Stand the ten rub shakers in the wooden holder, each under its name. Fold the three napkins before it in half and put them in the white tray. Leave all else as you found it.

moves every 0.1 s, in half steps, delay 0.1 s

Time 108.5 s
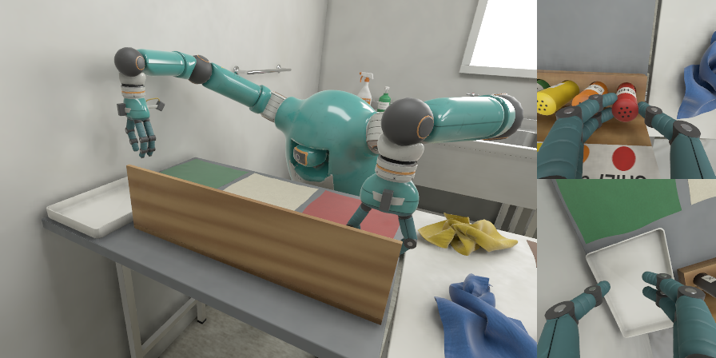C523 R412570465501600500573499432044t500469646i512529647m488530647e440520533 L552583367499600500588501453027t500522645i512480647m488477647e616526408

L500504500
Lt500489497i500507498
Lt500491497i500505498m500509497
Lt500493498i500504499m500507498
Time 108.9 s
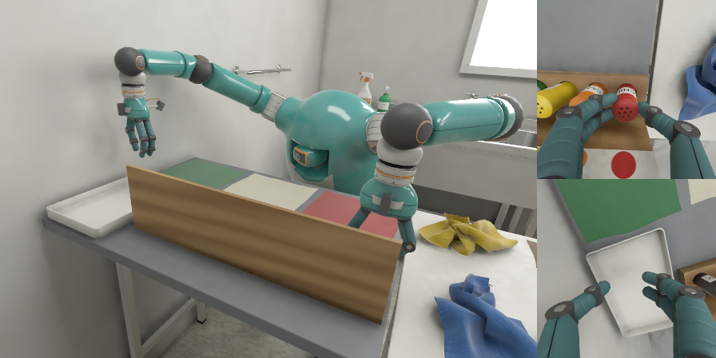C523 R412570465501600500573499432044t500469646i512529647m488530647e440520533 L552584367499600500588501453027t500523645i512480647m488477647e616527408

Lt500497499i500501499m500502499
Lt500501500i500499500m500499500
Lt500502500i500498500m500498500
Lt500503500i500497500m500497500
Lt500504500i500496500m500496500
Lm500496500
Lm500496500
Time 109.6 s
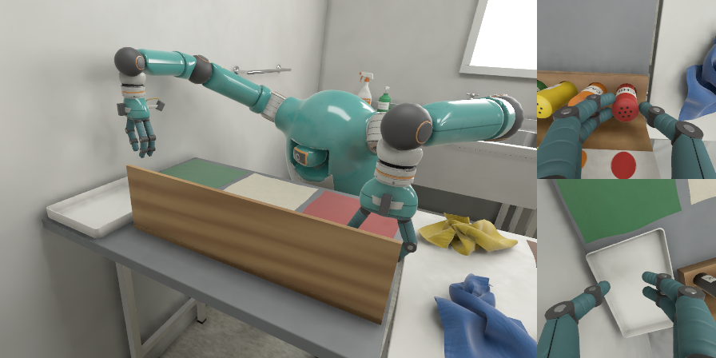C523 R412570465501600500573499432044t500469646i512529647m488530647e440520533 L552584367499600500588501453034t500526645i512476647m488474647e616527408

hold
hold
hold
R503500500 L500492500i500498500m500498500
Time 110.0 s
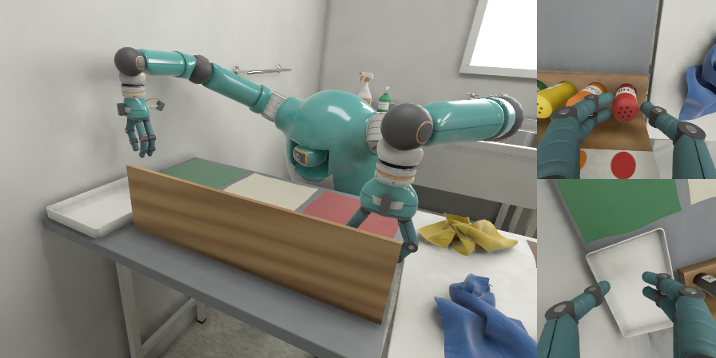C523 R412570465501600500573499432044t500469646i512529647m488530647e440520533 L552584367499600500588501453038t500528645i512474647m488471646e616527408

R508498499500498500500 L500480500t500501500i500497500m500497500
R515496496500496500500 L499468502m500499500
R522494496500494500500 L500460503500502500500t500502500i500498500m500501500
R529492494499494502500 L501450508500508500500
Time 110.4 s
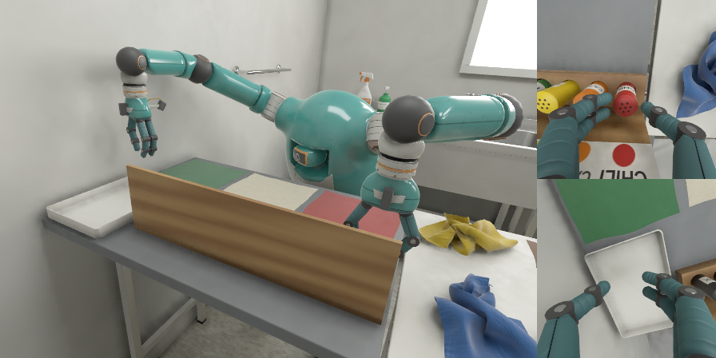C523 R414569465501600500574499433044t500469646i512529647m488530647e440519533 L552580367499600500588501453041t500529645i512472647m488469646e616526408

R532492493499494502500 L500446517501514498500t500502500i500499500m500501500
R535492493500492500500 L498448520501522498500i500499500
R537492492500492500500 L493454520500528497500i500499500m500499500
R540492489500492500500 L490468515500528497500t500501500i500499500
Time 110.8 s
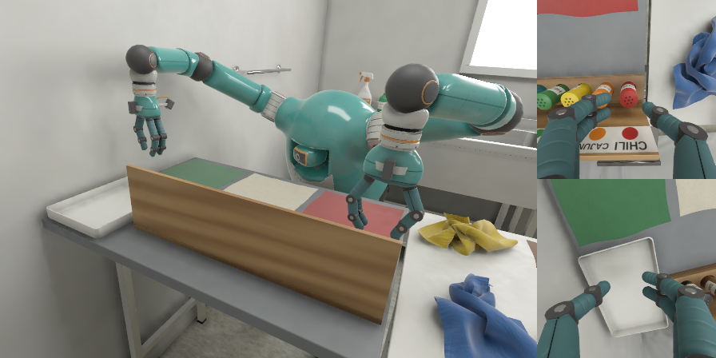C523 R420568464500600500577500437044t500469646i512529647m488530647e441517535 L552569370499600500583501444043t500531645i512471647m488470646e615524409

R540492489500490500500 L489482509501528498500i500499500e489488502
R538492488500490500500 L488488506500530500500i500499500e489488502
R537494489500492500500e510486497 L485488507500532500500t500501500i500499500m500499500
R537496489500492500500 L484490508500532500500
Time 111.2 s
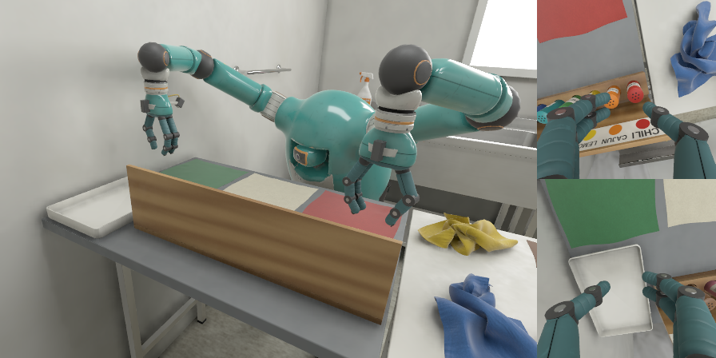C523 R429566461500600500581500442044t500469646i512529647m488530647e442516534 L550564372500600500569500427044t500531645i512470647m488470646e613521409

R535494488500492500500 L483492510500532500500t500501500i500499500
R536496487500492500500 L483494510500534500500
R539496486498490499500 L483492510500534500500
R543496484498490499500 L483494510500534500500
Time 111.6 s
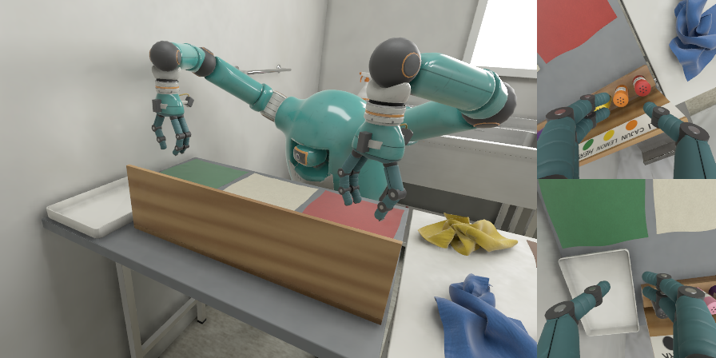C523 R437565459500600500585500447044t500469646i512529647m488530647e444513533 L546562374500600500548500413046t500532645i512469647m488469646e610520409

R546496484500490500500 L483494510500536500500i500499500m500499500
R546496484500488500500e514490483 L481496509500536500500
R547496482501488498500i500501500e517488483 L481496509500536500500
R550496482501488498500 L481496509500536500500
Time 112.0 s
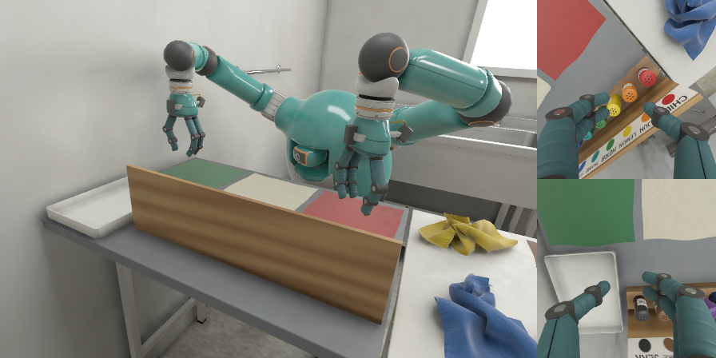C523 R447564455500600500589500454044t500469646i512529647m488530647e446512530 L542561376500600500523500403046t500532645i512469647m488469646e607519408

R551496480500488500500 L481498509500536500500
R553496481500488500500 L483500510500534500500
R553496481500488500500 L483498510499534502500
R553496481500488500500 L481500509500534500500
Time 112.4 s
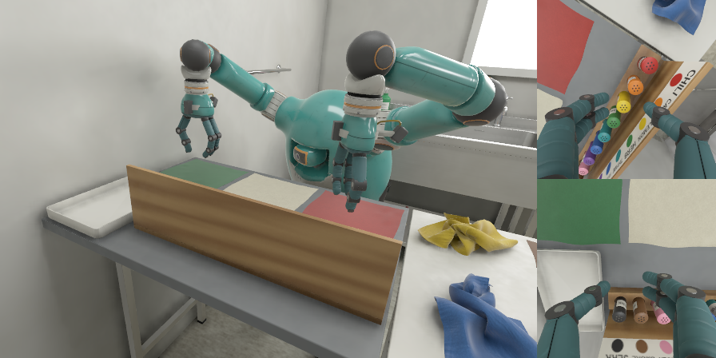C523 R458563451500600500593500463044t500469646i512530647m488530647e450511525 L538560379500600501496501400047t500532645i512468647m488468646e605519408

R554496479498488499500t500499500m500501500e523490477 L480500508498534499500
R552496478498488499500 L478500507500534500500
R552496478500488500500 L478498507500536500500
R554496479500486500500 L477500505500536500500
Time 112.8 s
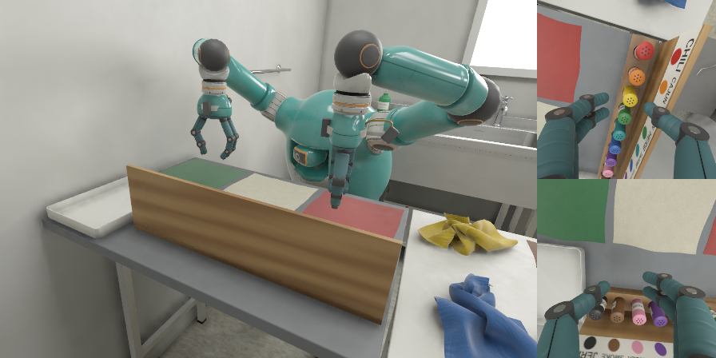C523 R470562447500600500596500471045t500468646i512530647m488530647e455509520 L534560380500600500471500404047t500532645i512468647m488468646e601519408

R552496478500486500500i500501500 L475500504500534500500e479492502
R551496480500488500500 L475500504500534500500
R550496482500488500500 L476500503499534502500
R548496480498488499500e529494476 L474500501499534502500
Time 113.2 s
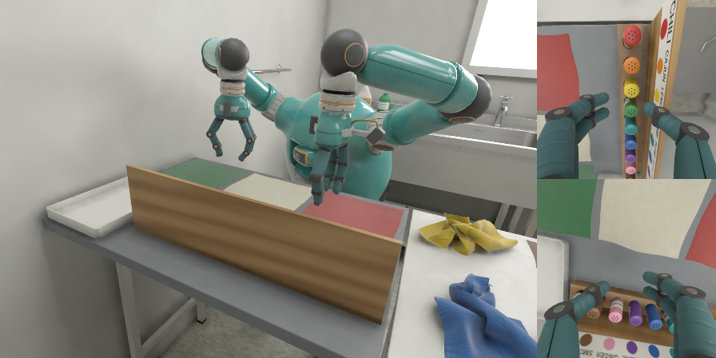C523 R481562442500600500598500481046t500468646i512531647m488531647e460509514 L528560381501600500446501416047t500532645i512468647m488468646e596518408

R548498480500490500500m500501500 L476500500500534500500
R547498482500490500500 L477500501500534500500
R544498482501490498500 L479500502500532500500
R542498483500490500500 L480500500500530500500
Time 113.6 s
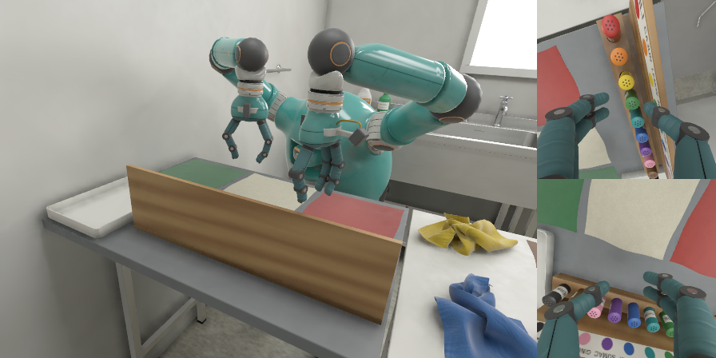C523 R492561438500600500599500489046t500468646i512531647m488531647e467509508 L523560382500600500426500432047t500532645i512468647m488468646e592518407

R539498483500490500500 L482500502498530499500
R538498485498490499500 L483500500498532499500
R535498486498492499500t500499500i500501500e526498484 L483500500500532500500
R532498486500492500500e528498485 L484500501500534500500
